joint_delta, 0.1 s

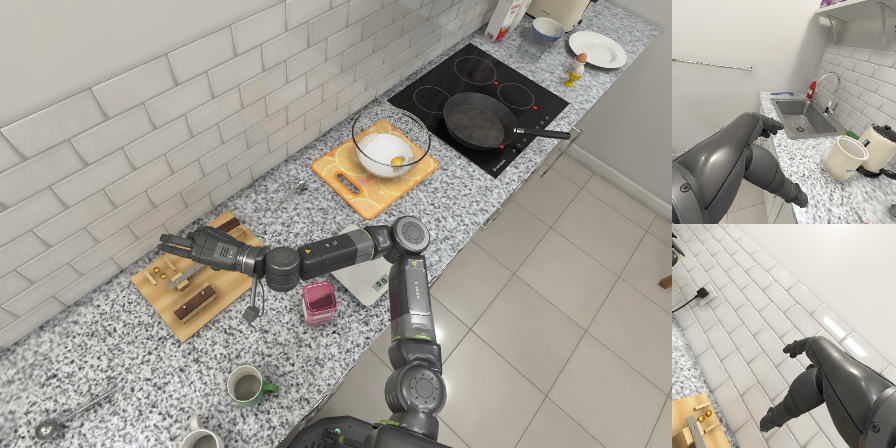R joints 98 77 -81 120 27 -45 53, 561 -337 257, 75 -14 -65, 66 23 71, 96, tips 15 -12 123, 24 105 124, 6 106 125, -10 40 66, -22 39 60. L joints 55 112 -12 141 73 -75 125, 361 376 311, 73 -25 -63, -42 -90 -14, 96, tips 15 12 123, 21 -106 124, 4 -106 125, -13 -107 122, -28 -104 102. Torso joints 272. Base. Camera 211 -42 1046, 8 -52 -85, -95 -30 10

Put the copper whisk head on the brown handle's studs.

R506516479492589410556500t500500500i500500500m500500500r500500500l500500500 L500500504499503499498500 T499 B500500500
